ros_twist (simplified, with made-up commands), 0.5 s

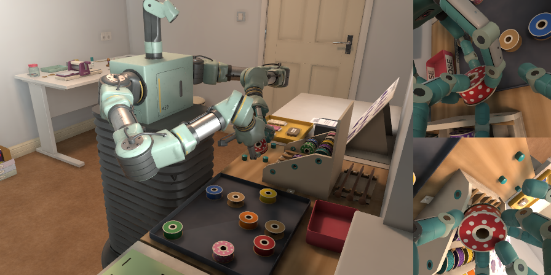R 472 -22 168, -3 71 -71, -28 67 68, 48, tips 0 -32 146, 28 17 146, -28 16 146. L 450 4 178, 40 -64 -66, -92 -29 -27, 52, tips 0 53 147, 21 -12 147, -21 -12 147. Base. Camera 862 -910 594, -51 77 -39, 83 55 1

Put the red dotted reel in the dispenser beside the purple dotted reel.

right_twist: {linear: {x: 0.000, y: 0.000, z: 0.000}, angular: {x: 0.00, y: 0.00, z: 0.00}}
right_gripper: {position: 0.034}
right_thumb: {thumb_x: 0.000, thumb_y: 0.000, thumb_z: 0.000}
right_index: {index_x: 0.000, index_y: 0.000, index_z: 0.000}
right_middle: {middle_x: 0.000, middle_y: 0.000, middle_z: 0.000}
left_twist: {linear: {x: 0.000, y: -0.001, z: 0.000}, angular: {x: 0.00, y: 0.00, z: 0.00}}
left_gripper: {position: 0.051}
left_thumb: {thumb_x: 0.000, thumb_y: 0.000, thumb_z: 0.000}
left_index: {index_x: -0.003, index_y: 0.002, index_z: 0.001}
left_middle: {middle_x: 0.002, middle_y: 0.002, middle_z: 0.001}
cmd_vel: {linear: {x: 0.000, y: 0.000}, angular: {z: 0.000}}
